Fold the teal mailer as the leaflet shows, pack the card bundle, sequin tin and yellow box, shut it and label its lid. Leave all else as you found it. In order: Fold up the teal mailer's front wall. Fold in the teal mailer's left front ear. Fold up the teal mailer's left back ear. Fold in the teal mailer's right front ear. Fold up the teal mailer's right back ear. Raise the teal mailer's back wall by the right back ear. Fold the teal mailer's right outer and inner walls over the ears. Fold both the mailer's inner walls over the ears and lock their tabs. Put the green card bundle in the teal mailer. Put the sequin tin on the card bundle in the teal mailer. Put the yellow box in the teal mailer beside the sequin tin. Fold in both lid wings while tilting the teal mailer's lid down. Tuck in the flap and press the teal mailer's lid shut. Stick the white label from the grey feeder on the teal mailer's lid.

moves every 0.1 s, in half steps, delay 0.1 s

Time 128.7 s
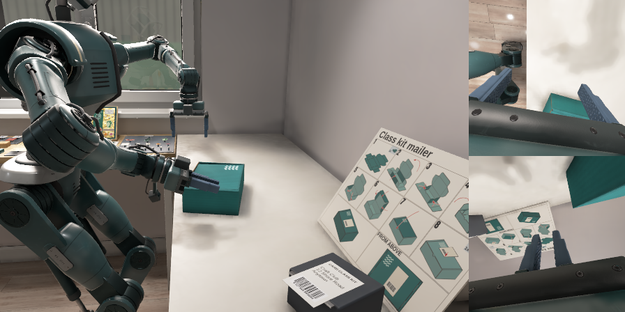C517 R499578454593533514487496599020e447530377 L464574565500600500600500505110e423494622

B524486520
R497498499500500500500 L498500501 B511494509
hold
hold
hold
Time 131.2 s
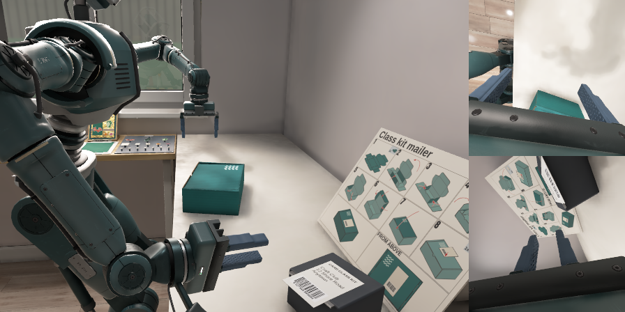C517 R514574372589509545483597515030e424508358 L469574565500600500599500510110e425494620

R505496411462484479500
R503498447477490488500
R501498483
hold
hold
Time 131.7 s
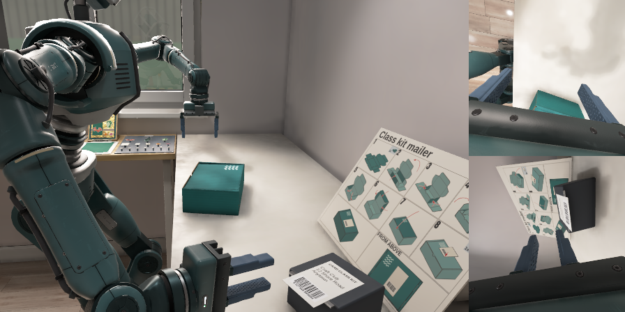C517 R515574360586509551492600496030e428511359 L469574565500600500599500510110e425494620

hold
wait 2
R497500499
hold
R500502500
hold
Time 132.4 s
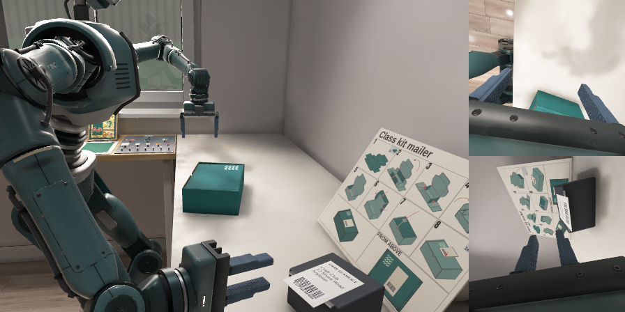C517 R515574360586509551492600496030e428511359 L469574565500600500599500510110e425494620

hold
R515522505
R529542510
R536552514
R536548514
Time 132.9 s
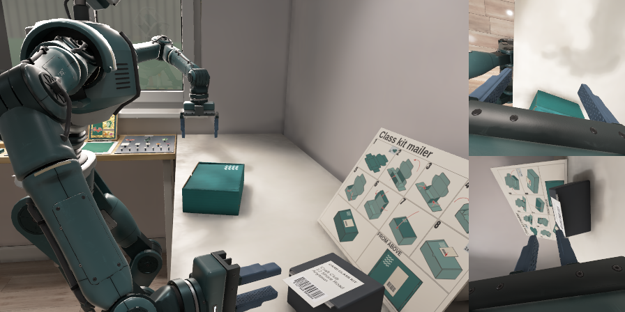C517 R520581362586509551492600496030e435517361 L469574565500600500599500510110e425494620

R533538513499500498500
R530528512
R527516514
R526506512500502500470
R526502512
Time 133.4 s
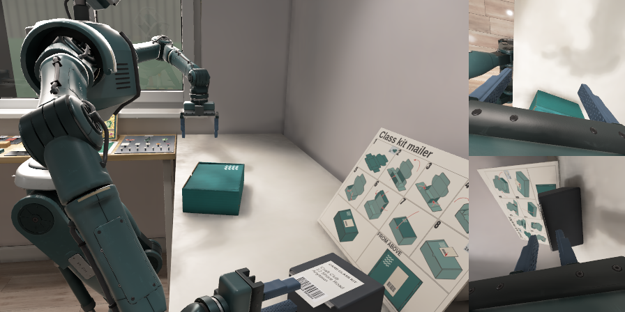C517 R528588366586508551493600496029e442525366 L469574565500600500599500510110e425494620

R522502513
R512502509
R504500502
hold
hold
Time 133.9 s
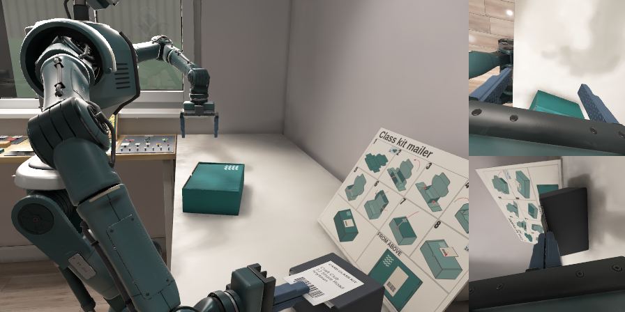C517 R531588368586508550493600496000e443526367 L469574565500600500599500510110e425494620

hold
R500502500
R500484500
R500462500
R500448500
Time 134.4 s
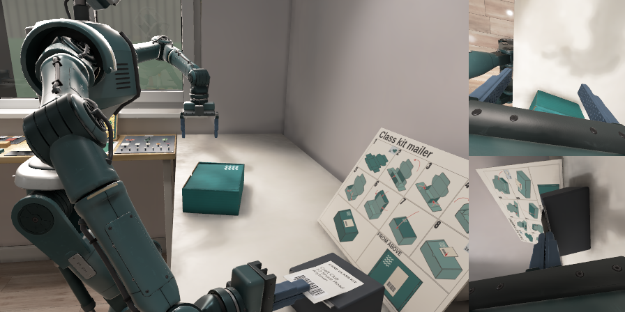C517 R531584368586508550493600496000e441522365 L469574565500600500599500510110e425494620

R499448498
R499450498
R500454500
R500470500
hold
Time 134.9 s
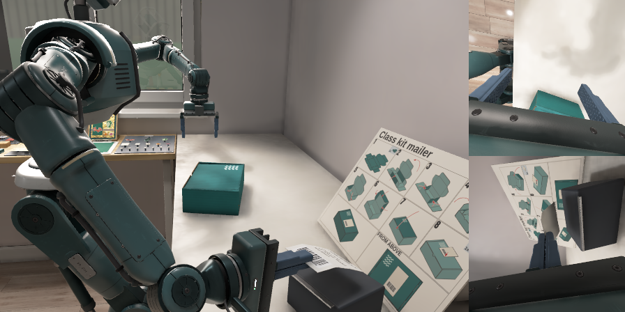C517 R531572368586509550493600495000e434514361 L469574565500600500599500510110e425494620

hold
hold
B496500500
B484500500
B469500500
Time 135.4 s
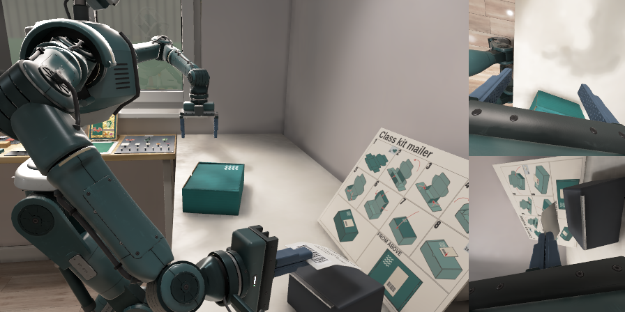C517 R529572367586509550492600495000e432514361 L467575565500600500599500510110e423494619

B456500500
B448500500
B445500499
B448500499
B458500500
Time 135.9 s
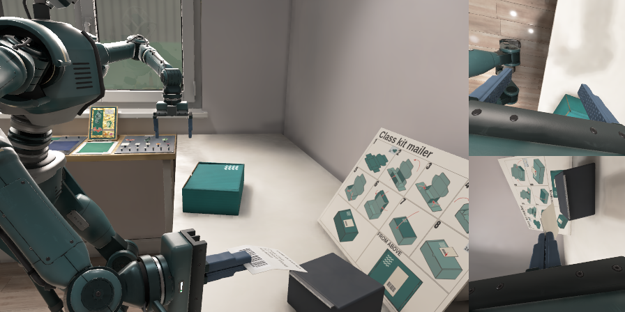C517 R501571363586508550493600496000e405514357 L440574561500600500600500510110e396494616

B472500500
B487500500
hold
hold
hold
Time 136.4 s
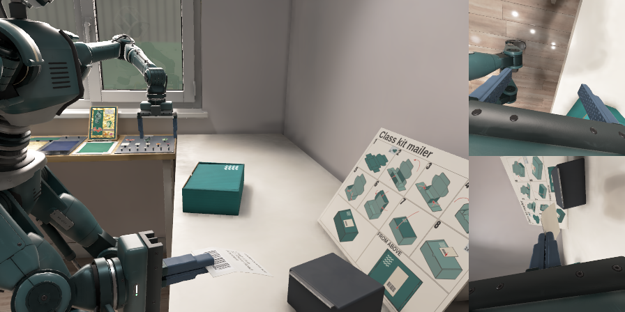C517 R494572362586509550493600496000e397514356 L432574560500600500599500510110e388494615

hold
hold
hold
R496500544500506500500 L535494477499496498460
R492498588500512500500 L569488452496492498460
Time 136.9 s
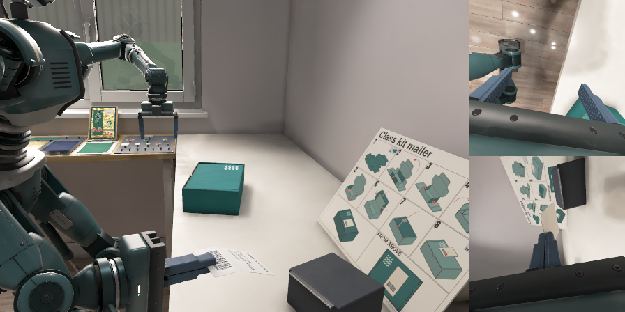C517 R493571366587508549493600496000e396513355 L435574558501600500599499511105e392494613

R490500604499514503500 L580488443495492499460
R489500602499514503500 L579488446496492498460
R487498603499514503500 L581486445495490496460e567488449
R490498604498512501500 L580486443495490496460e562490447
R491498603498512501500 L581486445495492496460e558496445
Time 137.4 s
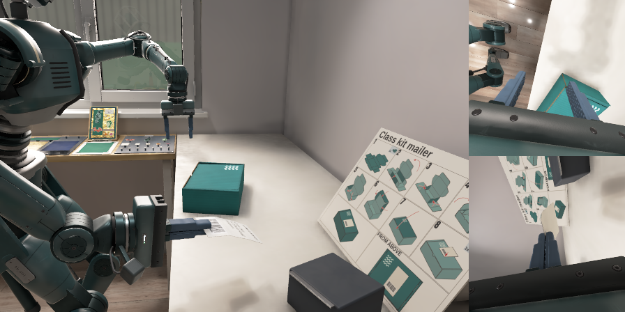C517 R490571394592511537490599496000e392510354 L458570543503600496598498520060e412491599

R491498603500514500500 L581486445495492496460
R491498603500514500500 L581486445495492496460
R490500601499514503500 L579486446496492498460
R490500601499514503500 L579486446496490498500
R490498601498512501500e567544535 L581486445495490496500e543506431
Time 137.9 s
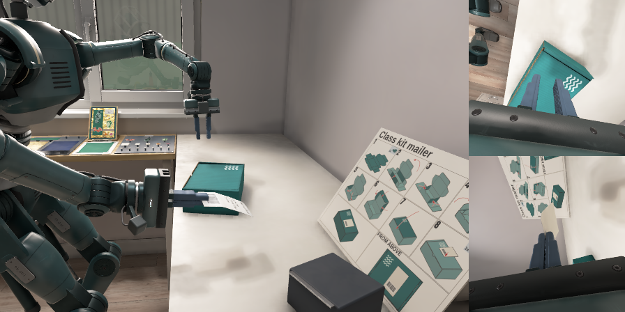C517 R487571426596512523488599498000e403519358 L483566526506599492596496529010e426492582

R489500602498512501500 L582488447495492496500e538508426
R490498604498514501500 L582486447497492495500
R490500604499514503500 L582486447497490495500
R490498601499514503500 L575488451495492496500
R490498601499514503500e568562595 L547494470
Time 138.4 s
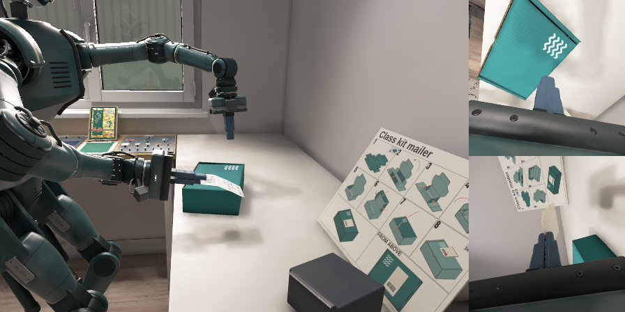C517 R484570452598514512486599499000e422535375 L503562513510599489593495536000e435497560

R491496603498514501500e562558605 L515498491499498498500
R491496606498514501500e551556614
R488498605500514500500e540552618
R488498605501512502500e529544623
R490498604501512502500e518536624
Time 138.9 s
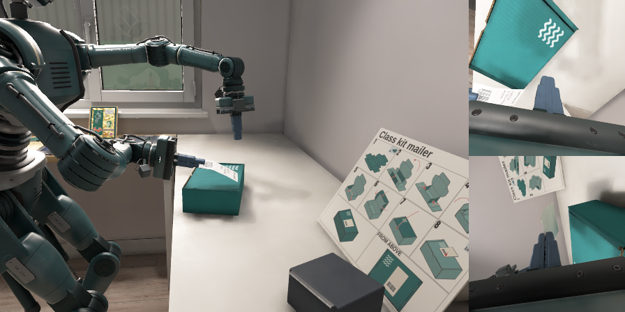C517 R481570480599516499484599500000e435550407 L505562512511599489593494537000e436498557

R490498604501514502500e510530627
R490498597498512501500e500522618
R492498561498506501500e498510571
hold
hold
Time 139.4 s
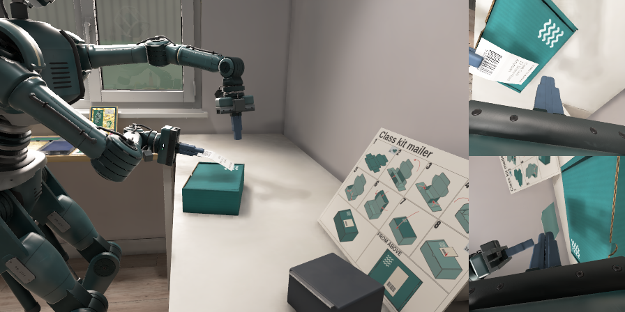C517 R479570499598517490483598501000e436554431 L505562512511599489593494537000e436498557

hold
hold
hold
R503500501
hold
hold
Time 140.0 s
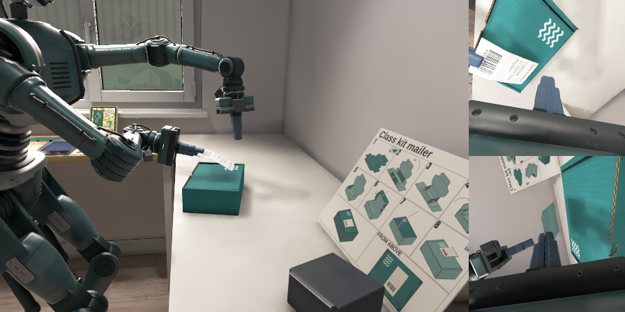C517 R479570499598517490483598501000e436554430 L505562512511599489593494537000e436498557

hold
R498522501 L490524483
R497544502 L479546464
R497552502 L473556455e504516484
R498544501 L474554457
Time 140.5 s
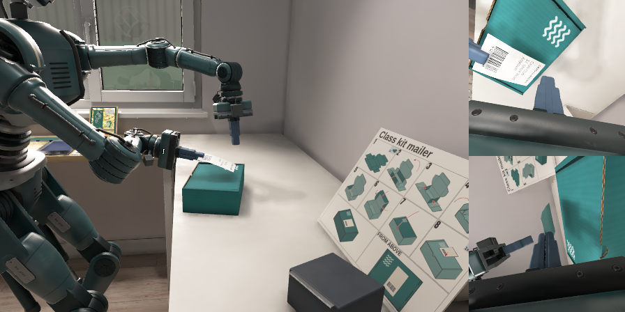C517 R479576499598517490483598501000e434557431 L502568507511599489593494537000e436501555

R498534501 L478554467
R498526501 L483556475
R498522501 L492556486
R500518500 L497552495
R500510500 L500538500
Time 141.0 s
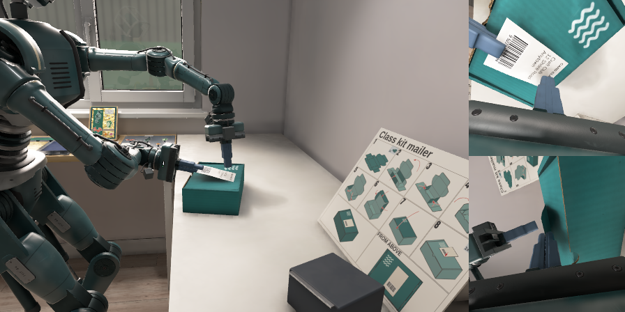C517 R478584500598517490483598501000e431559432 L498584500511599489593494537000e437508552

R500504500 L502524499
L500518500
L500514500
L501510502
hold
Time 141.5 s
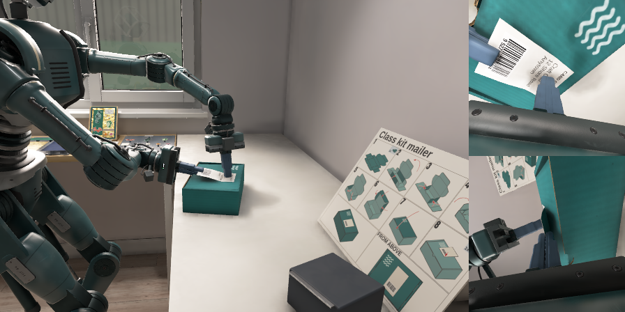C517 R478585500598517490483598501000e431560432 L498589500511599489593494537000e437511551

L501510502
Le499498498
hold
hold
R500500500500500500512
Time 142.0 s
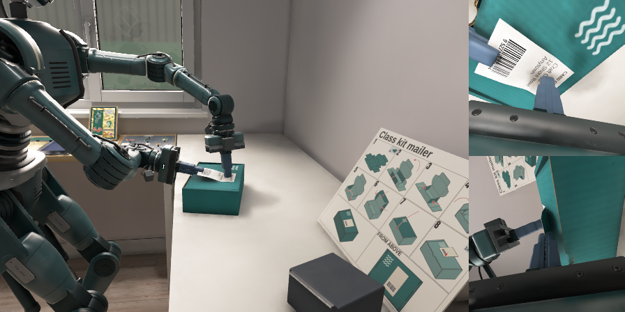C517 R478585500598517491483598501000e431559432 L498589500511599489593494537000e437510550

hold
hold
hold
R499500498
R491500501
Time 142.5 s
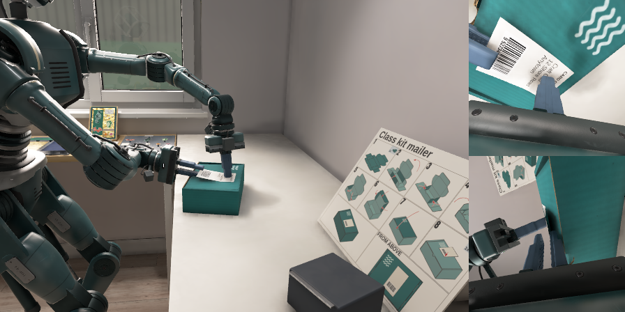C517 R478585500598517491483598502012e431559432 L498589500511599489593494537000e437510550

R480498502
R470494504
R459490506 L501508502
R452478505e474524504 L498498501
R449464507e462534502 L494488501
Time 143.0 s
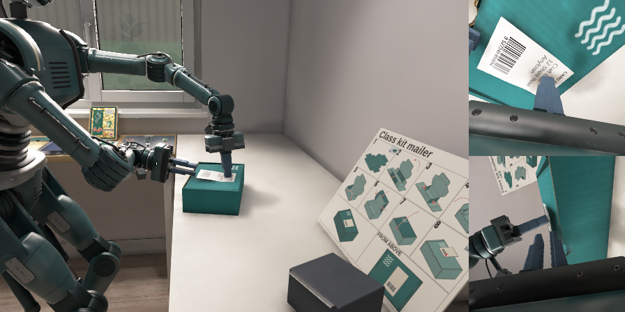C517 R469582501598518491483598501012e428563432 L498589500511599489593494537000e437510551

R446452507e459534506 L473480505
R447450506e463528508 L453482507
R469468502e476516507 L456498505
R491490501 L472512503
L487520501
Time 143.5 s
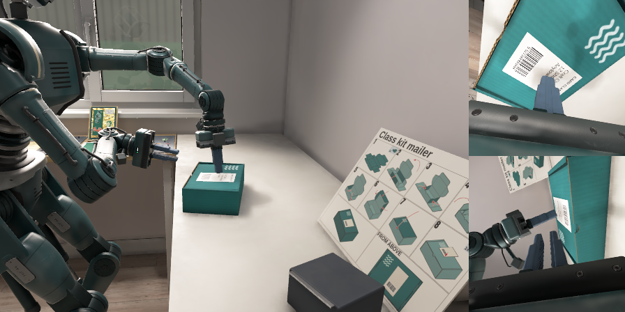C517 R459573502598518491482598501012e420569433 L489586501511599489593493537000e436505558

L496522500
L500516500
R500500500 L499506498
L488490500
L476476503
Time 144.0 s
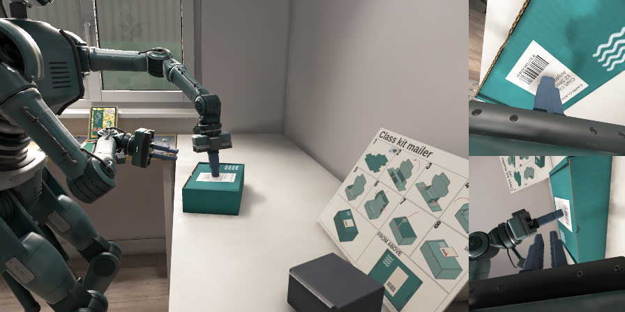C517 R459573502598517491483598501012e420569433 L488589501511599489593493537000e436506559

L461478505e494468525
L452492505
L467508503
L489516502
L497522499
